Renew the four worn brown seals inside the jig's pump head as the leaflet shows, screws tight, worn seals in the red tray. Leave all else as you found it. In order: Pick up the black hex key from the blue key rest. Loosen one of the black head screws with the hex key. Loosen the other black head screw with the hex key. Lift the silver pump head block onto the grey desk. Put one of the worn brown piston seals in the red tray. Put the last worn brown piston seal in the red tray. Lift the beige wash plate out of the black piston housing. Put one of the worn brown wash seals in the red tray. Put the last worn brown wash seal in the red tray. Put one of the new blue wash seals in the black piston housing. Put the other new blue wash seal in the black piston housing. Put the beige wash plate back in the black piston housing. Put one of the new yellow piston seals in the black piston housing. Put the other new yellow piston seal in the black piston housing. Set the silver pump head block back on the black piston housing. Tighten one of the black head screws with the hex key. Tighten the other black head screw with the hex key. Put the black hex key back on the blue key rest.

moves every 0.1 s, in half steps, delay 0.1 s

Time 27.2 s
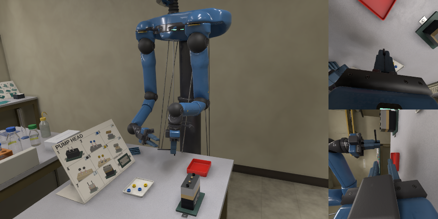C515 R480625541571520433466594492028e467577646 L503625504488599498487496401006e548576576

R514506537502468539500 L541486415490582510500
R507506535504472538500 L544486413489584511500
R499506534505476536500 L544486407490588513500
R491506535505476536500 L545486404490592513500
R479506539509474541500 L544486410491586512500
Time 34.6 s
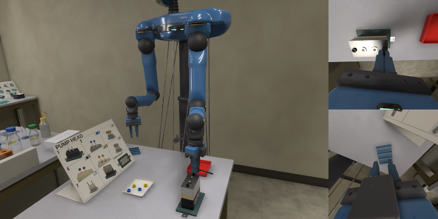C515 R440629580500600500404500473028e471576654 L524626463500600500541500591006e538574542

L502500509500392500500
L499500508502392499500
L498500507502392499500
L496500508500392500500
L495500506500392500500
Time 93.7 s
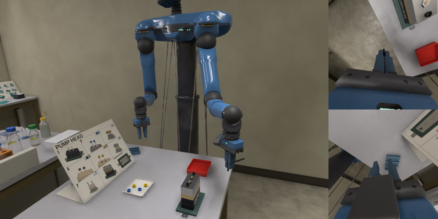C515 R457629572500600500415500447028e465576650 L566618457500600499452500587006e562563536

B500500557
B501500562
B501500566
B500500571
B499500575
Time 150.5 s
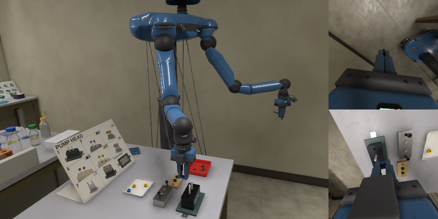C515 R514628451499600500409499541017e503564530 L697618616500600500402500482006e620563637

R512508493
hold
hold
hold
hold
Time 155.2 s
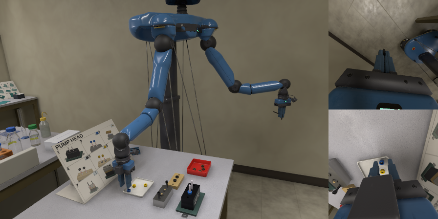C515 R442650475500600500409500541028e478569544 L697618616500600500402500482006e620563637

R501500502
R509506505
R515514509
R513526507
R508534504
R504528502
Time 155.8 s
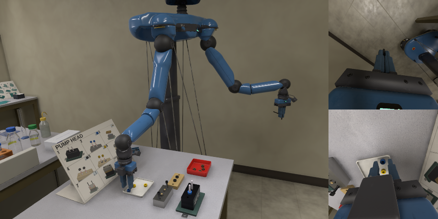C515 R445654477500600500409500541028e479570544 L697618616500600500402500482006e620563637

R500518500
R500510500
R501510502502502499484
hold
hold
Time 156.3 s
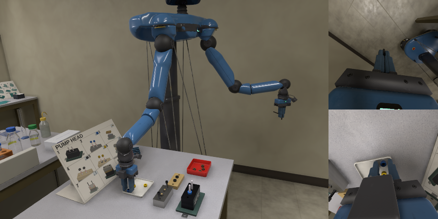C515 R445657477499600500409499542028e479569543 L697618616500600499402500482006e620563637

hold
hold
hold
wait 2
R501502502
R501496502
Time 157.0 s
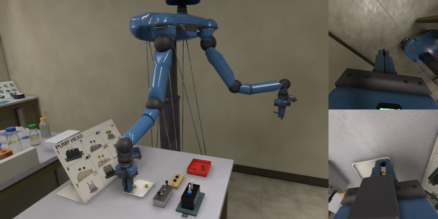C515 R445657477499600500409499542017e479569543 L697618616500600500402500482006e620563637

R508496501
R514498502
R517500502
R514502502498500501510
R507502502498500501507
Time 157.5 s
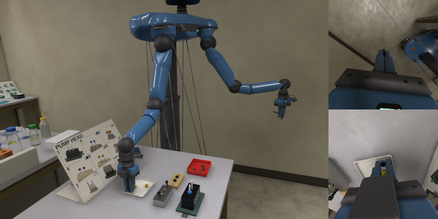C515 R448656477500600500409500542017e480570545 L697618616500600500402500482006e620563637

hold
hold
hold
R500502500
R500504500
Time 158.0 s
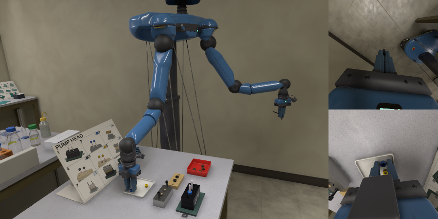C515 R448657477500600500409500542024e481570545 L697618616500600500402500482006e620563637

R500506500
hold
R500502500
R500502500500500500488
hold
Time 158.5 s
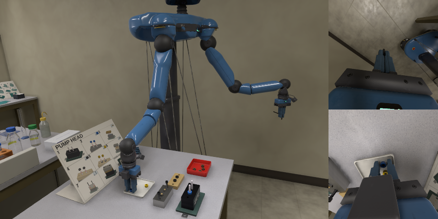C515 R448658477500600500409500542024e480570545 L697618616500600500402500482006e620563637

hold
hold
hold
hold
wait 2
R500486500
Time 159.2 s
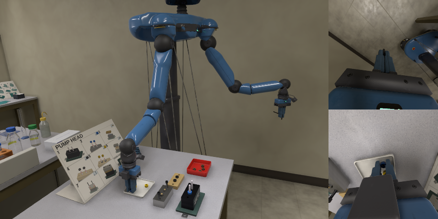C515 R448658477500600500409500542017e480570545 L697618616500600500402500482006e620563637

R500472500
R502454499
R504438499
R509430498
R516432498
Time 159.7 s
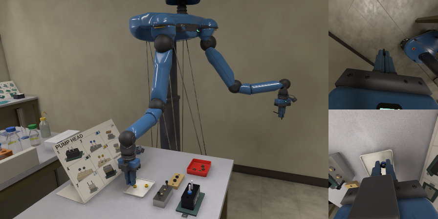C515 R449644477499600500409500542017e483572549 L697618616500600500402500482006e620563637

R525436493502498499500
R534440489
R545448486
R555458485
R565470483
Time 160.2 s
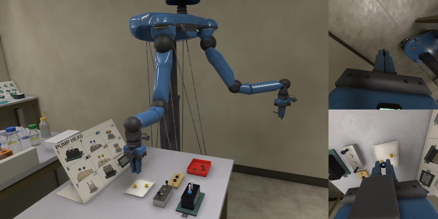C515 R460629474500600500409500541017e486573550 L697618616500600500402500482006e620563637

R577478478
R592486472
R607492468
R614498467499498498500
R615500466
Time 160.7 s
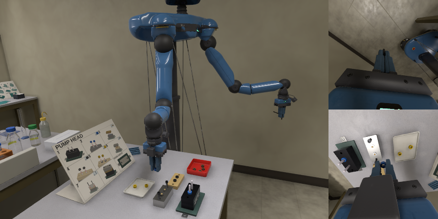C515 R487626467499600500409499541017e493572546 L697618616500600500402500482006e620563637

R615500466
R612502469
R599508471
R583514476
R556514484
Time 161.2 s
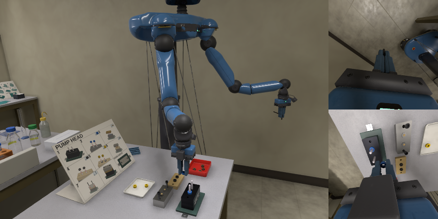C515 R515627459500600500409500541017e502568538 L697618616500600500402500482006e620563637

R531512491
R512508496
hold
hold
hold
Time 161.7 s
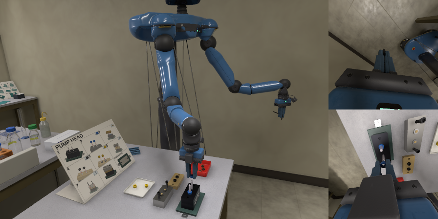C515 R519629458500600500409500541017e503567536 L697618616500600500402500482006e620563637

R500510500
R500520500
R500522500
R500520500
R500522500
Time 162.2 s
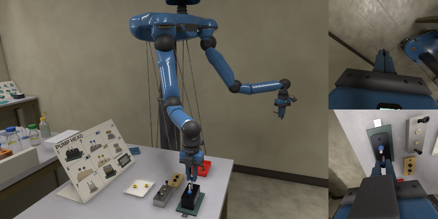C515 R520634458500600500409500541017e504567536 L697618616500600500402500482006e620563637

R498526501
R498536501
R500540500
R500530500
R500518500500498500511
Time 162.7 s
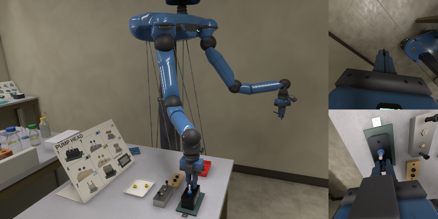C515 R520643458500600500409500541017e504566534 L697618616500600500402500482006e620563637

hold
R500500500500500500500
hold
hold
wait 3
R498488501
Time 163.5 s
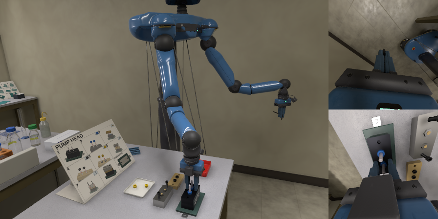C515 R520644458500600500408500540028e504566534 L697618616500600500402500482006e620563637

R498474501
R500454500
R498440501
R498434507
R494436515500500500540
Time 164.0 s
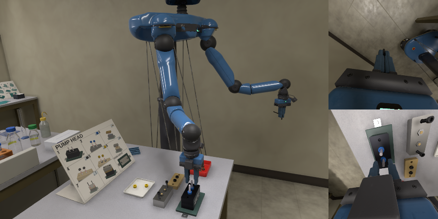C515 R519633458500600500408500540028e503568537 L697618616500600500402500482006e620563637

R485448532500500500540
R478464553500500500540
R468480576500500500540
R460496592503500500536
R456516597
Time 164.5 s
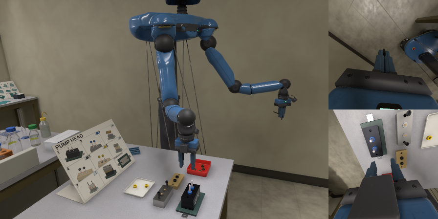C515 R513622472500600499408500540056e499574553 L697618616500600500402500482006e620563637

R460536592500500500500
R468564573
R476586551
R486592531
R492582519
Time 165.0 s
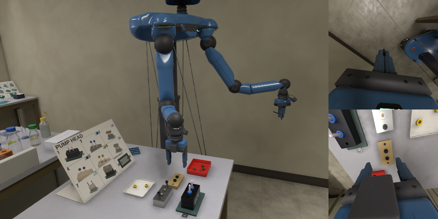C515 R504638492500600500408500540071e496577571 L697618616500600500402500482006e620563637

R496558511
R498532507
R500514503
R498504501
hold
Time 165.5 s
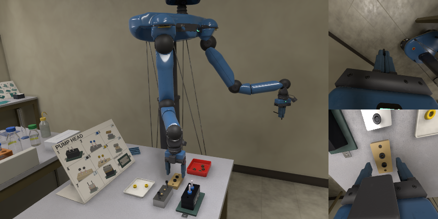C515 R503649494500600500408500540071e496577572 L697618616500600500402500482006e620563637

hold
R500510497
R500524497
R502534499
R502536499
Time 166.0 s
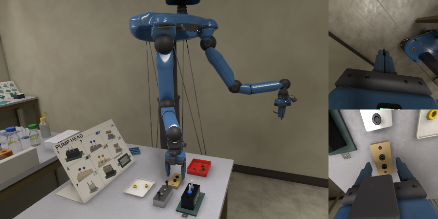C515 R503653493500600500408500540071e496577571 L697618616500600500402500482006e620563637

R500528500
R500518500
hold
hold
R498500501500500500469
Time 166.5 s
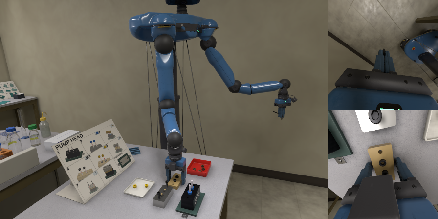C515 R504658493500600500408500540071e496577569 L697618616500600500402500482006e620563637

hold
hold
hold
hold
hold
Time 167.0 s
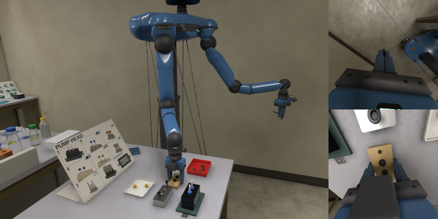C515 R503659493500600500408500540054e496577570 L697618616500600500402500482006e620563637

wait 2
R500492500
R500480500
R500464500
R500448500
R502434496
